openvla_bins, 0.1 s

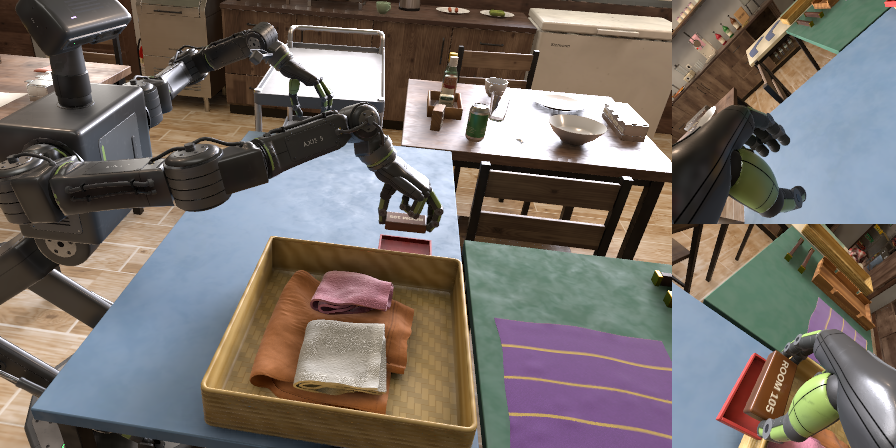R 136 -7 1045, -4 85 52, 99 11 -10, 75, tips 15 3 125, 24 93 125, 6 94 126, -10 42 56, -22 42 51. L -65 -299 1421, 15 87 48, -96 0 29, 51, tips 15 -14 124, 21 -79 125, 4 -80 125, -13 -81 121, -28 -83 109. Base. Camera 667, 5 -85 -52

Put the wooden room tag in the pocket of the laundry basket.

128 128 128 128 128 128 160 128 128 128 128 128 128 128 128 128 128 128 128 128 128 128 128 128 128 128 128 128 135 128 128 128 128 128 128 128 128 128 128 128 128 128 128 128 128 128 128
